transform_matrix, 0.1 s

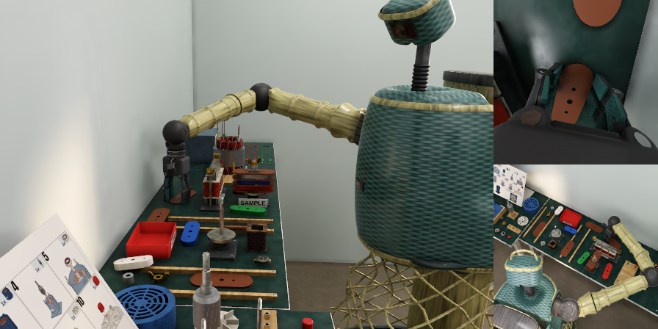R 755 -275 17, 0 0 -100, 88 -47 0, 56. Base. Camera 676 1158 534, -11 -96 -27, -99 11 2
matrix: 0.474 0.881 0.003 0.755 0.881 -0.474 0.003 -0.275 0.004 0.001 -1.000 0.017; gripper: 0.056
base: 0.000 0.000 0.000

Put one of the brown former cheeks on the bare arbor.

matrix: 0.474 0.881 0.003 0.755 0.881 -0.474 0.003 -0.274 0.005 0.001 -1.000 0.016; gripper: 0.048
